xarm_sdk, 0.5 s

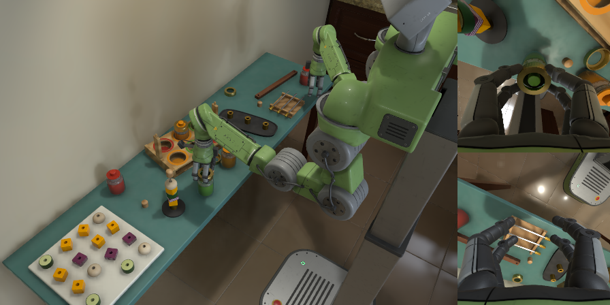R 402 -475 139, -1 0 -100, -47 88 0, 60, tips 18 -38 147, 18 38 147, -18 38 147, -18 -38 146. L 503 177 102, 0 1 -100, 36 -93 -1, 33, tips 19 24 145, 18 -25 145, -18 -29 146, -18 30 146. Base. Camera -82 908 1131, 39 -59 -70, -82 -57 3
right.set_servo_cartesian([402.3, -475.3, 138.7, 179.9, -0.6, -152.2])
right.set_gripper_position(403)
right.move_thumb(18.3, -37.8, 146.9)
right.move_index(18.4, 38.0, 146.7)
right.move_middle(-18.4, 37.8, 146.7)
right.move_ring(-18.4, -37.7, 146.5)
left.set_servo_cartesian([503.2, 177.5, 101.6, -179.5, 0.0, 20.9])
left.set_gripper_position(225)
left.move_thumb(19.2, 24.1, 145.2)
left.move_index(18.4, -25.2, 145.2)
left.move_middle(-18.4, -28.6, 145.6)
left.move_ring(-18.4, 29.7, 146.0)
base.move(0.0, 0.0, 0.0)

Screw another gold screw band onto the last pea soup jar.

right.set_servo_cartesian([401.6, -475.3, 139.0, 179.9, -0.6, -152.2])
right.set_gripper_position(406)
right.move_thumb(18.3, -38.6, 146.9)
right.move_index(18.4, 38.6, 146.9)
right.move_middle(-18.4, 37.3, 146.8)
right.move_ring(-18.4, -38.1, 146.0)
left.set_servo_cartesian([501.2, 177.3, 84.3, -179.6, -0.2, 20.9])
left.set_gripper_position(126)
left.move_thumb(17.0, 0.6, 135.9)
left.move_index(22.4, 13.6, 126.2)
left.move_middle(-14.4, 14.3, 123.6)
left.move_ring(-14.4, -14.3, 123.0)
base.move(0.2, 0.0, 0.0)
